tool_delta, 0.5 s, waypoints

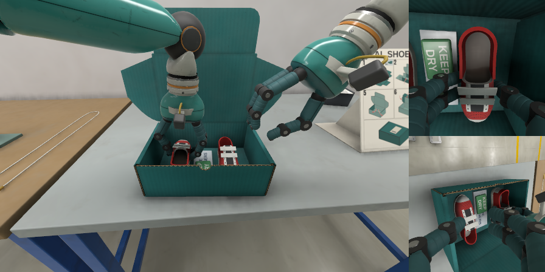R 110 127 241, -57 82 0, -82 -57 0, 29, tips 0 -24 145, 12 23 146, -12 22 147. L -56 228 300, -9 100 0, -100 -9 0, 37, tips 0 28 146, 12 -25 147, -12 -27 147. Base. Head 0 32. Camera 1061, 0 52 85, 100 0 0

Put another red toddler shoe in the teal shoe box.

R500500500500500500501t500500500i500501500m500500500 L500499504500500500485t500483494i500513496m500514496 B500500500
